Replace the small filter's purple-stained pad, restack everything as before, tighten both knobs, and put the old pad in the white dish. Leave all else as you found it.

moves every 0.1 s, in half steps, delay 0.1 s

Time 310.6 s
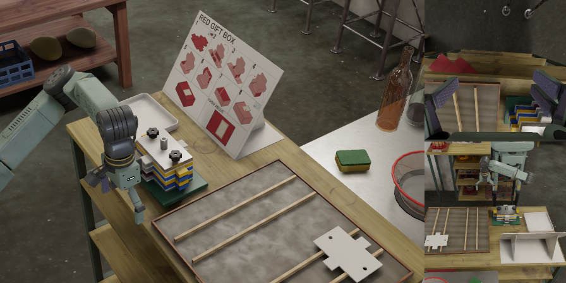C540 R456740477500600500438500578120e412709550

hold
B502498498
B506493492
B512485484
B519478476
B524472469
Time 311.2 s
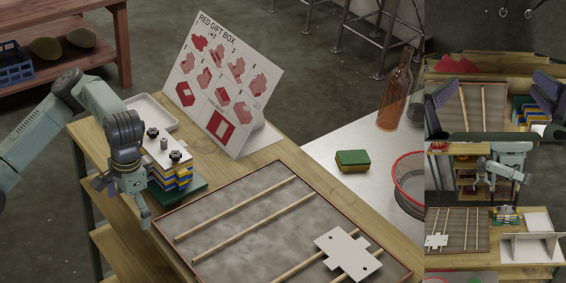C540 R462740471500600500441500580120e418709547

B527467464
B530463460
B532461457
B532460456
B533460456
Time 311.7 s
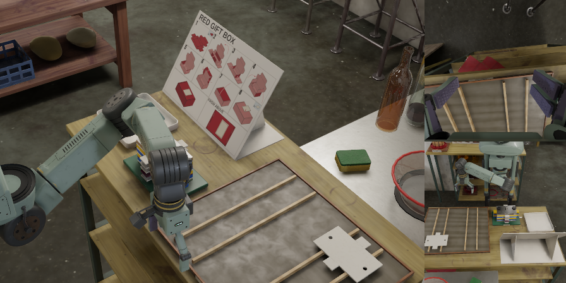C540 R488740443500600500453500588120e454709526

B532461457
B529464461
B524470467
B520476474
B515483480
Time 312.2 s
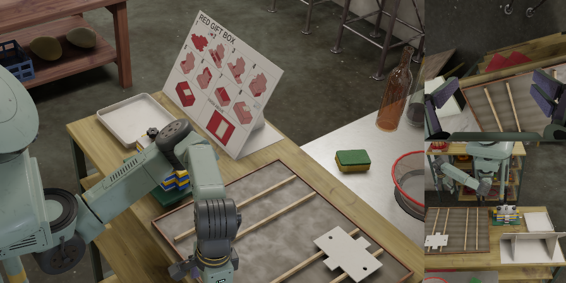C540 R509740411500600500467500594120e489709497

B509489487
hold
hold
hold
hold
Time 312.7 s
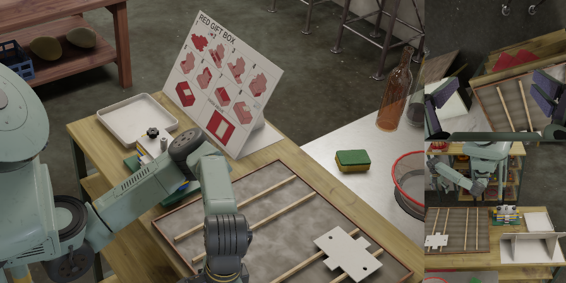C540 R512740405500600500469500595120e497709488

hold
hold
R499500502500500500460
R496498516500496500460
R491494536500492500460
R484488568500488500460
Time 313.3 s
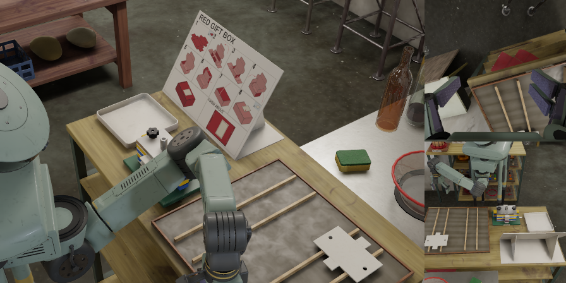C540 R512740407500600500467500595113e496709490

R477484596500482500460
R474482612500478500460
R473482623500476500460e402494594
R472484624501476503460e391492589
R472486620501478503500e387494576
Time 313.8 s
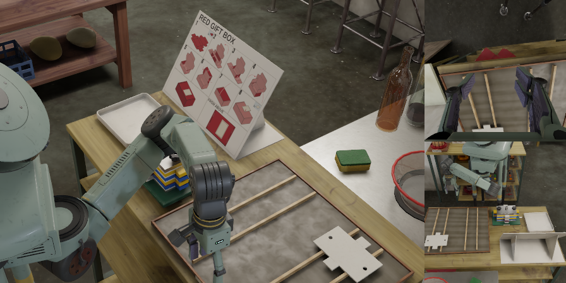C540 R505736435501600499450501587069e479710511

R471490622502476501500e377496568
R471492622502476501500e368492555
R469496625502476501500e362494543
R471500622502476501500e370498529
R472500624502476501500e369494516
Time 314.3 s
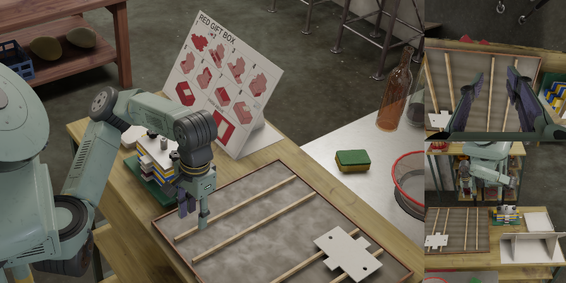C540 R497734468501600499433501574043e445710528

R473498623502476501500e381494506
R471500622502476501500e392490493
R473500623502476501500e410502493
R472500624502476501500e422504490
R473500623500476500500e432496484
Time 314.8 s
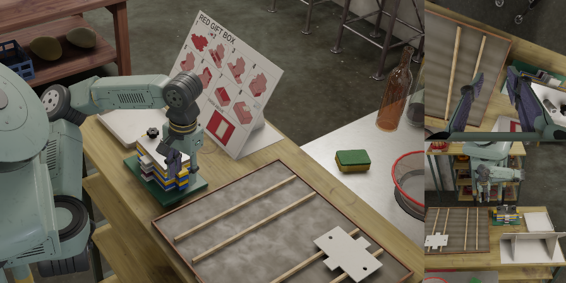C540 R489734502500600499418501557043e414710530

R473500618502478501500e446498487
R475500608502480501500e461496488
R482500581502484501500e476494490
R490500551503490499500e487498496
R497500523503496499500
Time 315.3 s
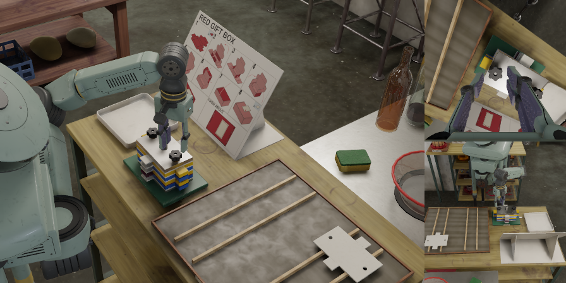C540 R483733529500600499409500541043e401709527

R501502507502498501500
hold
R500500500
hold
hold
R502510496
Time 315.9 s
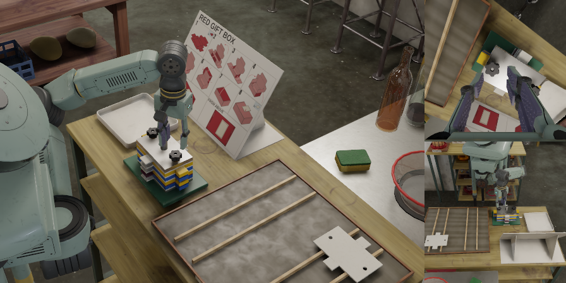C540 R482734531500600500408500540043e400709527

R504520493
R504532491
R504538491
R503536495
R501526498
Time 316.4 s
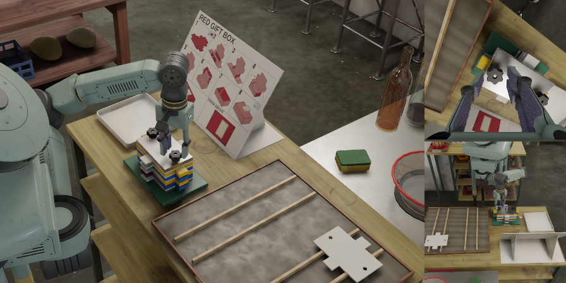C540 R483741529500600500408500540043e399712528

R501514498
hold
hold
R500500500500502500477
hold
